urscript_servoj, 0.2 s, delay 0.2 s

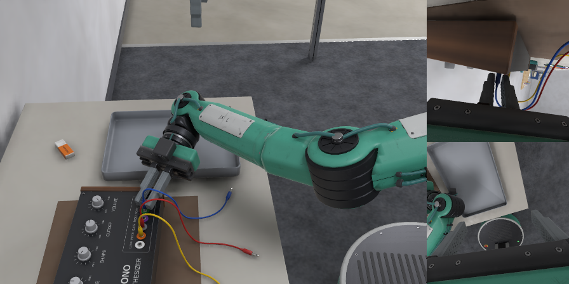R joints 105 17 -93 65 -78 97 -132, 711 -91 303, 0 0 -100, 0 -100 0, 110. L joints 73 12 -93 57 17 -108 -66, 779 247 74, 33 88 -34, -94 35 0, 12. Torso joints 607. Camera 602 846 732, 7 -76 -64, -100 -9 0
servoj([1.8284, 0.3033, -1.6206, 1.1336, -1.3616, 1.6980, -2.3030]) # right
rq_move(0) # right
servoj([1.2713, 0.2035, -1.6306, 0.9908, 0.2905, -1.8907, -1.1452]) # left
rq_move(228) # left
set_torso([0.607])

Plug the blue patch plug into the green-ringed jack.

servoj([1.2689, 0.2004, -1.6308, 0.9841, 0.2900, -1.8871, -1.1454]) # left
rq_move(255) # left
